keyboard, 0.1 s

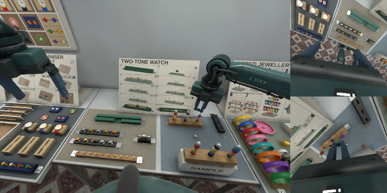R 246 371 359, 0 100 0, 84 0 -54, 15. L -300 203 257, 0 100 1, 99 0 11, 110. Base. Camera 493, 0 64 77, 100 0 0

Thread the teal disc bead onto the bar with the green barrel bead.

R> d4 x4
